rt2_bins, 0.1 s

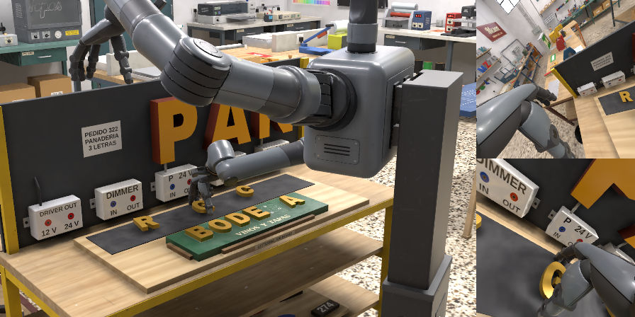R 608 -220 42, 0 0 -100, 85 -52 0, 92, tips 17 -8 123, 29 101 125, 6 101 125, -13 40 66. L 534 276 541, 0 0 -100, -100 0 0, 96, tips 17 13 122, 29 -106 123, 6 -107 125, -18 -107 121. Camera -373 1340 793, 46 -84 -31, -88 -48 -1

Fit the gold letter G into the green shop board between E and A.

0 128 128 128 128 128 128 31 128 134 128 127 125 128 128 124 128 128 128 128 128 128 128 128 128 128 0 128 128 128 128 128 128 128 128 128 128 128 128
